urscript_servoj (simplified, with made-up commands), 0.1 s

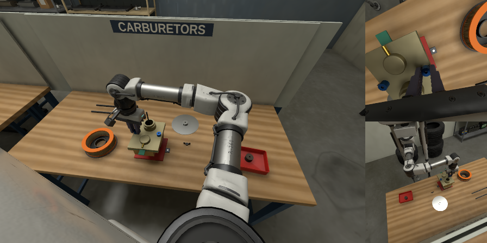R joints -2 92 -87 105 -88 92 -83, 529 402 138, 0 0 -100, -17 99 0, 17. Torso joints 651. Base. Head 26 47. Camera 242 34 642, 61 30 -73, 44 -90 0
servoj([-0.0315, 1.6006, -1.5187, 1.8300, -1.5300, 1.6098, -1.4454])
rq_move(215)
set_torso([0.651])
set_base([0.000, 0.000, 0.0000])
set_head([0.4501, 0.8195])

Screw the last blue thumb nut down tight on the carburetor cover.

servoj([-0.0285, 1.6114, -1.5259, 1.8312, -1.5196, 1.5919, -0.9320])
rq_move(254)
set_base([0.000, 0.000, 0.0002])
set_head([0.4526, 0.8191])
